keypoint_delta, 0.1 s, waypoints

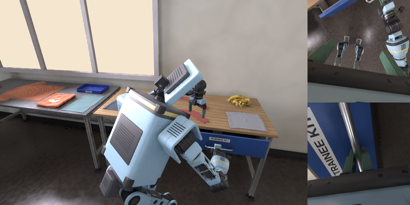R 486 989 1146, 23 40 89, -10 92 -38, 14. L 288 628 1097, -1 100 0, 58 0 -81, 110. Base. Camera 1031, -1 44 90, 100 3 0

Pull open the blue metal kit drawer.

R491500469501512493504488504 L499499499500500500500500500 B500500500
